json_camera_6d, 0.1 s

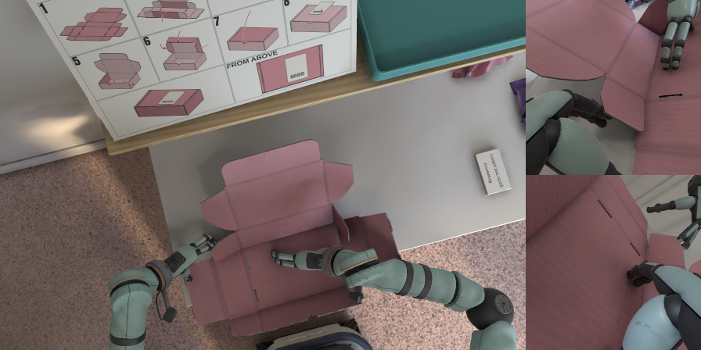R 98 185 1175, -2 -10 99, -100 3 -1, 81, tips 13 -31 89, 18 110 89, 3 111 91. L -140 196 1139, 33 22 92, -56 83 0, 81, tips 12 10 103, 17 -89 104, 4 -89 106. Base. Camera 1184, 0 -9 -100
{"right": {"position": [0.098, 0.185, 1.175], "rotation": [0.026, 0.994, 0.103, -1.000, 0.027, -0.014], "gripper": 0.081, "thumb": [0.013, -0.031, 0.089], "index": [0.018, 0.110, 0.089], "middle": [0.003, 0.111, 0.091]}, "left": {"position": [-0.140, 0.196, 1.139], "rotation": [0.763, 0.514, -0.392, -0.557, 0.830, 0.004], "gripper": 0.081, "thumb": [0.012, 0.010, 0.103], "index": [0.017, -0.089, 0.104], "middle": [0.004, -0.089, 0.106]}, "base": [0.000, 0.000, 0.000]}

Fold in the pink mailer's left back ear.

{"right": {"position": [0.098, 0.186, 1.181], "rotation": [0.028, 0.995, 0.098, -1.000, 0.028, -0.004], "gripper": 0.081, "thumb": [0.015, -0.030, 0.090], "index": [0.018, 0.109, 0.091], "middle": [0.006, 0.108, 0.093]}, "left": {"position": [-0.122, 0.212, 1.127], "rotation": [0.731, 0.559, -0.391, -0.553, 0.821, 0.141], "gripper": 0.081, "thumb": [0.013, 0.011, 0.104], "index": [0.018, -0.088, 0.104], "middle": [0.004, -0.089, 0.105]}, "base": [0.000, 0.000, 0.000]}
